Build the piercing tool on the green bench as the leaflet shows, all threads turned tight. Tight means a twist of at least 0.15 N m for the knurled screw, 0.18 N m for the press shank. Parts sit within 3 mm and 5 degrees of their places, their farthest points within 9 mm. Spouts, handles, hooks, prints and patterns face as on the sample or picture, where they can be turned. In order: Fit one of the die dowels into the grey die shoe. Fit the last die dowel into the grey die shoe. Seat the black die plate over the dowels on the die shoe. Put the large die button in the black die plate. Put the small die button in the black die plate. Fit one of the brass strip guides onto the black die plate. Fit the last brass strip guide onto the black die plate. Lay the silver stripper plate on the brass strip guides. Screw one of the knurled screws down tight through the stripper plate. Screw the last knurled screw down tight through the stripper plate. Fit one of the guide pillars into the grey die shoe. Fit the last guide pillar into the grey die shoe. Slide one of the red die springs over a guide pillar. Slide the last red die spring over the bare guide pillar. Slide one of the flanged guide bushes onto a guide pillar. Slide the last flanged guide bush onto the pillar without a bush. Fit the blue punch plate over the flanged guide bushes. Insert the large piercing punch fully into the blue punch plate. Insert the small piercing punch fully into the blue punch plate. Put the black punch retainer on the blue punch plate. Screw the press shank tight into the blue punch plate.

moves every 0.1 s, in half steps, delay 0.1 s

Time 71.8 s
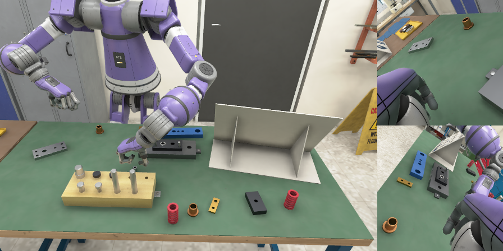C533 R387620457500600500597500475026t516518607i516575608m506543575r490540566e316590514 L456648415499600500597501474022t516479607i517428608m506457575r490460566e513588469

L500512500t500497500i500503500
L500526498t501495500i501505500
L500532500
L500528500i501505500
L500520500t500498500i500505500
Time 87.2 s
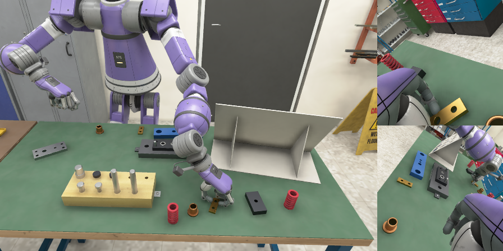C533 R387620457500600500597500475026t516518607i516575608m506543575r490540566e316590514 L526658383500600500406500535008t518470606i518438607m507456571r490459563e505590465

Lm500500497
Lt501488494m500500497r500500497
hold
L498502500m500500497r500499497
L498484500500504502500
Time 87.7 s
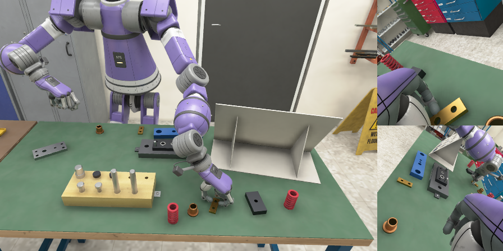C533 R387621457500600500597500475026t516518607i516575608m506543575r490540566e316590514 L526657383501600500406500535008t518470607i518438608m507456567r490459559e505590465

L494460500500508502500
L486436502500516500500m500500497r500499498
L472426508500524500500e552482523
L456420516500530500500e554478527
L440420521502534500500e548480526
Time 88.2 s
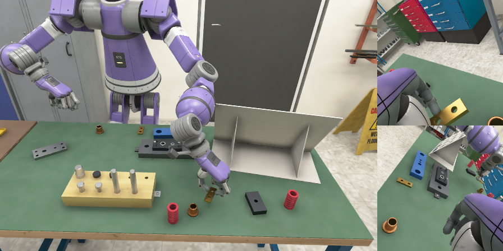C533 R387620457500600500597500475026t516518607i516575608m506543575r490540566e316590514 L520642384500600499414501550007t518470607i518438608m507456563r490458556e517586471

L432428529502536500500e542484526
L430442535502538502500e538486526
L434452539500538502500e536484526
L440464543502538502500
L446472543502540500500
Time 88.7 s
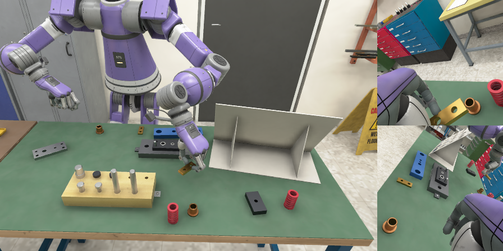C533 R387621457500600500597500475026t516518607i516575608m506543575r490540566e316590514 L503627394500600500436500577007t518470607i518438608m507456563r490458556e526582478

L450476544500540500500
L456484544500538502500
L460488542502538502500
L464490540502538502500
L468492540502538502500
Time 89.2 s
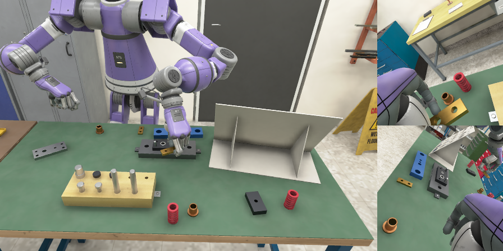C533 R387620457500600500597500475026t516518607i516575608m506543575r490540566e316590514 L491622405500600500467500594007t518470607i518438608m507456563r490458556e534578485

L472494538500538500500
L474496538500538500500
L476500538500538502500
L476500536500538502500
L478502534502538500500
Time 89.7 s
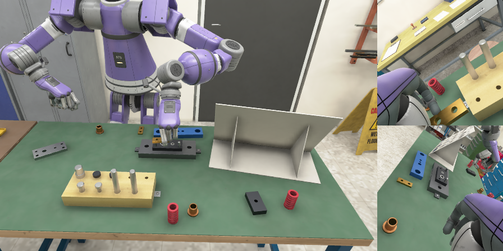C533 R387620457500600500597500475026t516518607i516575608m506543575r490540566e316590514 L483621416500600499505501600007t518470607i518438608m507456563r490458556e540572491

L480504532502538500500
L484504532500538500500
L484504532500538502500
L484506532500538502500t500488494i503514492m500499500r500499500
L486508528500538500500
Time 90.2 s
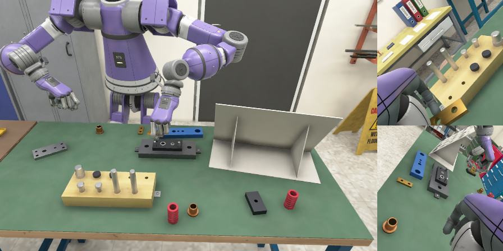C533 R387620457500600500597500475026t516518607i516575608m506543575r490540566e316590514 L479623424500600500536500593008t518470607i518438608m507456563r490457556e544565496

L488510528500538500500
L488510528502538500500
L488510528502536500500
L490512526500538500500
L490514526500538502500
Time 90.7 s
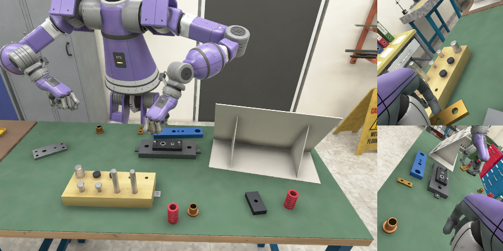C533 R387621457500600500597500475026t516518607i516575608m506543575r490540566e316590514 L475626432500600500569500572008t517470607i519438608m507455563r490457556e546562498

L490514524500538502500
L492516522500538500500
L494518520500538500500
L494520520500538500500
L494520518500538500500
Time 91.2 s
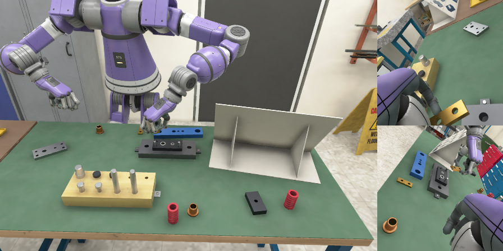C533 R387620457500600500597500475026t516518607i516575608m506543575r490540566e316590514 L473630438500600500590500544008t517470607i519438608m507455563r490457556e545563498

L494522516500540500500
L496522514500538500500
L498524512500538500500
L498526508500538498500
L498526504500534498500
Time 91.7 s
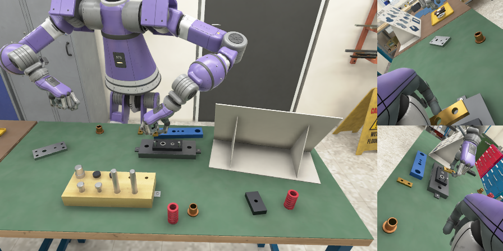C533 R387620457500600500597500475026t516518607i516575608m506543575r490540566e316590514 L472637441500600500599500511008t517470607i519438608m507455563r490457556e543570495

L498526502500528500500e486522484
L500518502500516500500
L500506502500506500500
hold
L500500500
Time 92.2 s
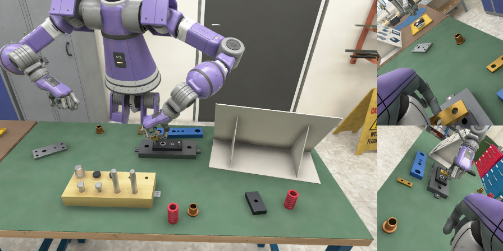C533 R387620457500600500597500475026t516518607i516575608m506543575r490540566e316590514 L472640441500600500600500500008t517470607i519438608m507455563r490457556e541573493

L500500498502498500500
L498504496504496502500
L498510496506494504500
L498512498
L500510500502498502500
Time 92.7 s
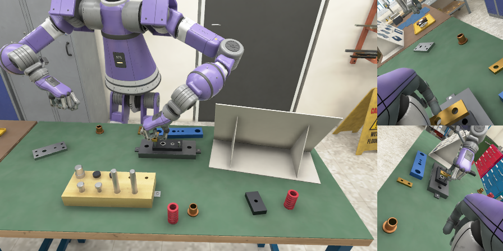C533 R387621457500600500597500475026t516518607i516575608m506543575r490540566e316590514 L472642440498600503600502503008t517470607i519438608m507455563r490457556e540574493

L500508500
L500508500
L500510500
L500510500
hold
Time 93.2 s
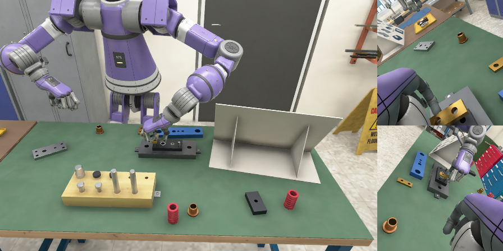C533 R387620457500600500597500475026t516518607i516575608m506543575r490540566e316590514 L472643441497600503600503504008t517470607i519438608m507455563r490457556e539575493

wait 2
L500504500t501494497i501508496
L500498500t499500500i500501500
L500488500t500501500i500499500
L500478500500498498500t500502500i500498500
L502480500496486496500t500503500i500498499
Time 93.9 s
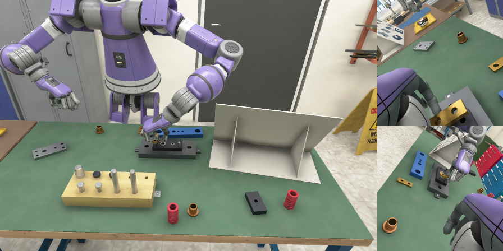C533 R387621457500600500597500475026t516518607i516575608m506543575r490540566e316590514 L472641440498600503600502504009t517471607i519438608m507455563r490457556e540574493

L502492500494476494500t500502500i499496500m500501504r500501503
L502498500496468496500m500502507r500501505
L500500500498466500500i499498500m500502508r500501505
L500500500500476502500m500500506r500501505
Lm500499505r500501505
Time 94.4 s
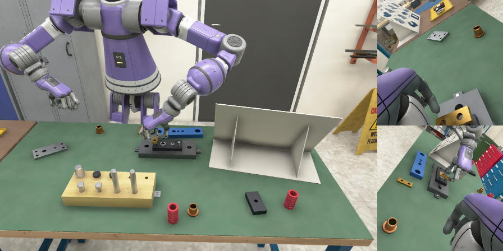C533 R387620457500600500597500475026t516518607i516575608m506543575r490540566e316590514 L472640440500600500596500528012t517473607i518434608m507457570r490458561e543569496

Lr500501504
Lr500501503
L500500500500498500500t500497500i500503500
L500500500500484498500t500497499i500503499
L500502500500470498500t501489496i501510496m500500498r500500498
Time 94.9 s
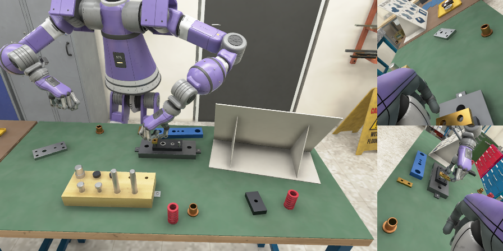C533 R387621457500600500597500475026t516518607i516575608m506543575r490540566e316590514 L472640440500600500595500531011t517471607i518435608m507456574r490459566e543569497

L500502502500462500500t500497500i500503500m499500500r500500501
L502500500498462500500t501495498i501506498m500500499r500500499
L500502500500460500500t500504502i500498502m500500501r500500501
L500500500500462502500t500501500i500502500
L500500500500476502500t499502502i499497502m500500501
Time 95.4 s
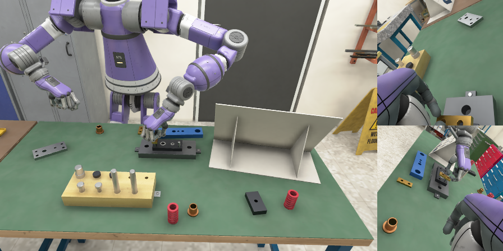C533 R387621457500600500597500475026t516518607i516575608m506543575r490540566e316590514 L472640440500600500577500564004t518467606i518440607m507456573r490459566e545566499

hold
hold
hold
L500508500
L502514500
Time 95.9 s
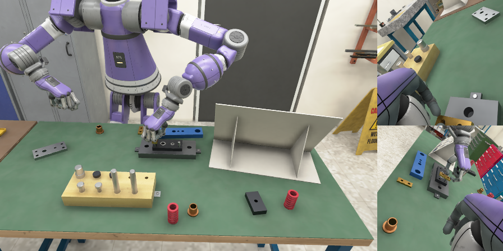C533 R387620457500600500597500475026t516518607i516575608m506543575r490540566e316590514 L472641440499600500574500567005t517467607i518439608m506456574r490459566e545567500

L504518502
L506522502500500498500
L508528502t501501500
L506530502
L506528502
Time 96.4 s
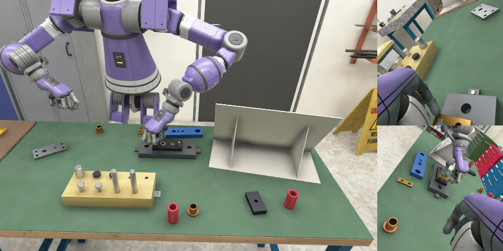C533 R387621457500600500597500475026t516518607i516575608m506543575r490540566e316590514 L473645440500600499574501567004t518466605i518439607m506456574r490459566e544569500

L504528502t500502502
L504528502
L504528504i500499502
Lt499502503
L504526504t500500502i500500502
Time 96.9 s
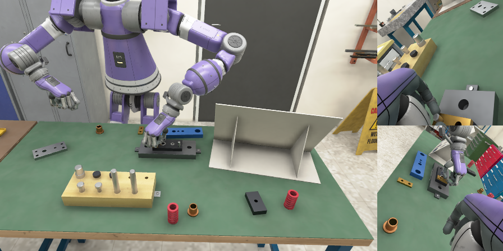C533 R387621457500600500597500475026t516518607i516575608m506543575r490540566e316590514 L473647440499600499574501567004t518467604i518439606m506456574r490459566e544570500

Lt500497500i500502500m500500498r500500498
Lt500495499i500504499m500500497r500500497
Rt500503500i500497500 L504522504i500504500
Rt501505500i501495500 L504510502t499502504i499498504m500500499r500500499
L502496500t498514508i498486507m500500502r500500502
L500480498t497522508i496479507r500500503
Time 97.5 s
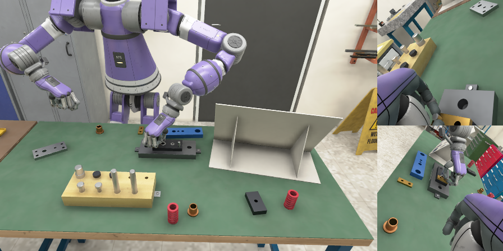C533 R387621457500600500597500475020t517522607i517571608m506543575r490540566e316590514 L473647440500600500574500567003t517466605i518440606m507456572r490459563e544570500

Ri500499500 L500466498t497520505i496478505
L500452498500508500500t499514501i498487501m500500502
Rt500498499i500498499m500500499 L498446496500518500500t500505499i500496500
Rt500502498i501495498m500500498r500500498 L498438488500528500500
Rt500501500i500501500m500500499r501500500 L496438480500532500500
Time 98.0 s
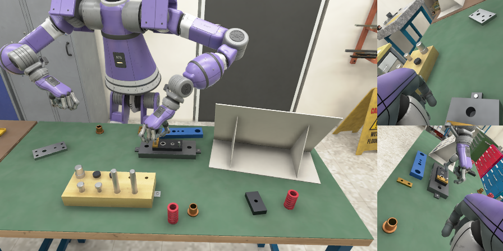C533 R387620457500600500597500475018t517523606i517569607m506543574r490540566e316590514 L472636439500600500580500560035t515487610i515418611m507456574r490459566e545564499

Ri500502501 L492440472500534500500
Rm500500501r500500501 L490442466502536500500
L488444460502538500500
L488450456500536500500
L486454452500536500500
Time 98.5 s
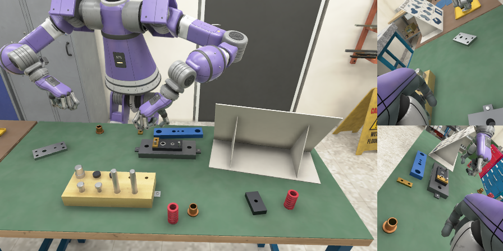C533 R387620457500600500597500475017t517524607i517570608m506543574r490540566e316590514 L470620431500600500595500531035t515487610i515419611m507456575r490459566e541569490

L486456450500536500500e457522436
L487458448500536500500
L487464448500534500500
L486470454500528500500
L490480466500522498500
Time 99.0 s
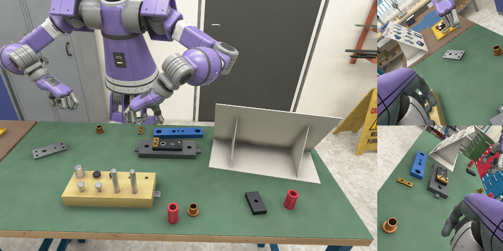C533 R387620457500600500597500475017t517524607i517570608m506543574r490540566e316590514 L467609417499600500600501499035t515487610i515419611m507456575r490459566e528573473

L494490482500512498500
L498496494
hold
hold
L500502500
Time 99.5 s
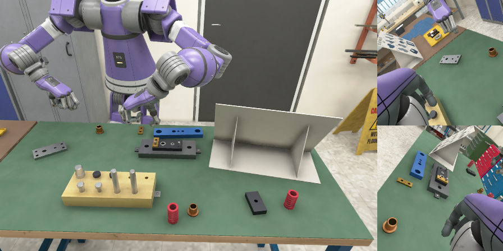C533 R387620457500600500597500475017t517524607i517570608m506543574r490540566e316590514 L466606414500600500600500492035t515487610i515419611m507456575r490459566e525573470

hold
L500502500
L500504500
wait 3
L500500500 B500501500
B499504500
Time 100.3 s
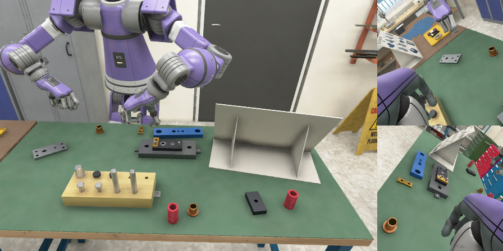C533 R387620457500600500597500475017t517524607i517570608m506543574r490540566e316590514 L466607414500600500600500492035t515487610i515419611m507456575r490459566e525573470

B498508500
B497513500
B497518500
B496522500
B496525500
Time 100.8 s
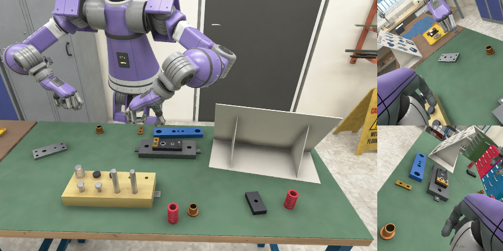C533 R393620457500600500597500475017t517524607i517570608m506543574r490540566e324590514 L472607414500600500600500492035t515487610i515419611m507456575r490459566e533573470

B495528499
B494531499
B494534500
B493536500
B493538500
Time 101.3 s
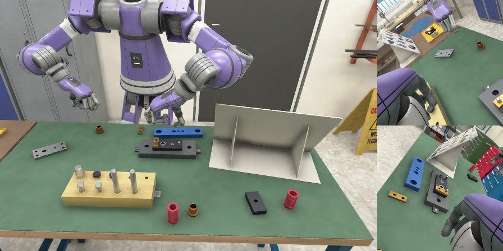C533 R412621457500600500597500475017t517524607i517570608m506543574r490540566e341590514 L491607414500600500600500492035t515487610i515419611m507456575r490459566e550573470

B493538500
B493538500
B493538499
B494537499
B494536500
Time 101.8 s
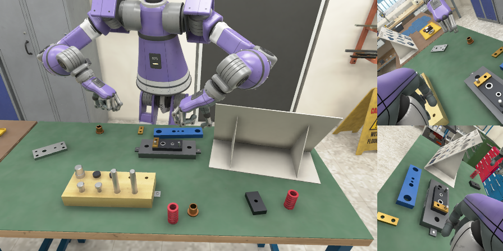C533 R431620458500600500597500474017t517524607i517570608m506543574r490540566e362590515 L510607414500600500600500492035t515487610i515419611m507456575r490459566e571573470

B494534500
B494531500
B494528500
B495526500
B496523499
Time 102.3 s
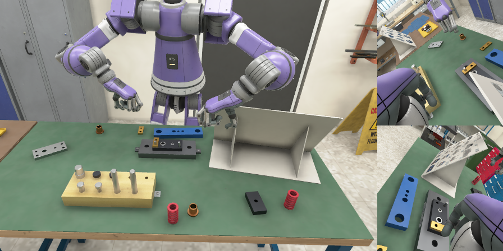C533 R448620458500600500597500474017t517524607i517570608m506543574r490540566e379590515 L527607414500600500600500492035t515487610i515419611m507456575r490459566e587573471

B497518499
B498514500
B498510500
hold
hold
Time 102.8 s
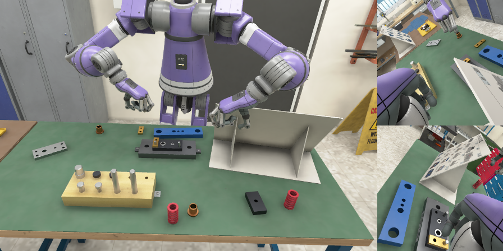C533 R456620458500600500597500474017t517524607i517570608m506543574r490540566e386590515 L535607414500600500600500492035t515487610i515419611m507456575r490459566e594573470

hold
hold
hold
hold
E493509
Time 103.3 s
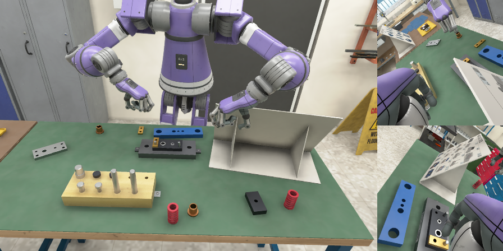C533 R456620458500600500597500474017t517524607i517570608m506543574r490540566e385590515 L535607414500600500600500492035t515487610i515419611m507456575r490459566e594573470

E472533
E444565
E420593
E411604
E420594
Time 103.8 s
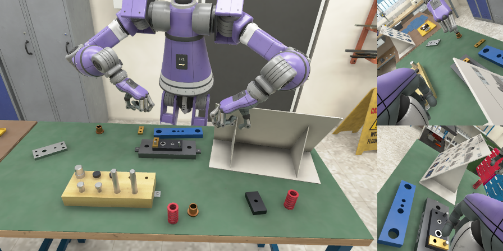C533 R456621458500600500597500474017t517524607i517570608m506543574r490540566e385590515 L535607414500600500600500492035t515487610i515419611m507456575r490459566e594573470

E445564
hold
hold
hold
hold
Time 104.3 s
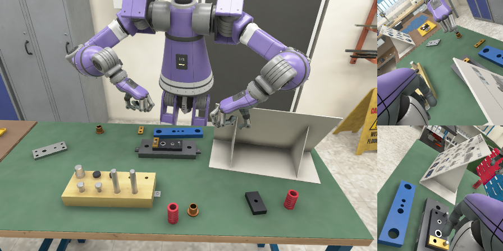C533 R456621458500600500597500474017t517524607i517570608m506543574r490540566e385590515 L535607414500600500600500492035t515487610i515419611m507456575r490459566e594573470

hold
hold
R497514515500494500500
R491530531500488500500
R489546544500484500500
R487556549500480500500
